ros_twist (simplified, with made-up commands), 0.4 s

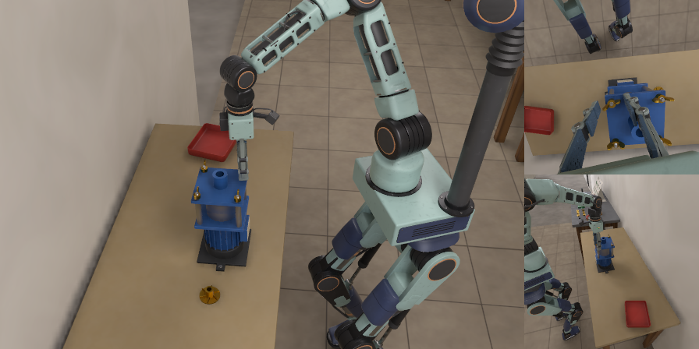R 423 -103 272, -1 0 -100, 18 98 0, 53. Base. Camera 649 969 1212, -19 -72 -66, -97 25 0

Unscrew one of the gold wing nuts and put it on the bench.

twist: {linear: {x: 0.000, y: -0.001, z: 0.001}, angular: {x: -0.01, y: -0.01, z: -1.91}}
gripper: {position: 0.053}
cmd_vel: {linear: {x: 0.000, y: 0.000}, angular: {z: 0.000}}
